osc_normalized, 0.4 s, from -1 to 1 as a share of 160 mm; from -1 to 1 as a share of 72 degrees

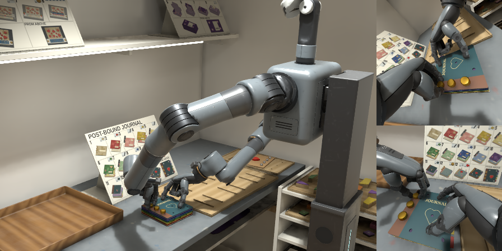R 450 182 47, 9 51 -85, 97 -23 -4, 52, tips 20 0 124, 28 92 126, 6 44 74, -13 41 65. L 495 264 50, 2 -5 -100, -31 95 -5, 11, tips 14 -35 123, 25 -63 125, 6 -61 123, -13 -41 61. Base. Camera -516 1480 806, 55 -79 -27, -82 -58 3

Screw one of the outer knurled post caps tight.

[0.000, 0.000, 0.000, 0.000, 0.000, 0.000, -0.09, 0.000, 0.000, 0.000, 0.000, 0.000, 0.000, 0.000, 0.000, 0.000, 0.000, 0.000, 0.000, 0.004, 0.009, 0.003, -0.003, -0.001, -0.665, 1.00, -0.020, 0.083, 0.029, 0.003, -0.045, 0.014, 0.000, -0.007, 0.002, 0.000, 0.000, 0.007, 0.000, 0.000, 0.000]
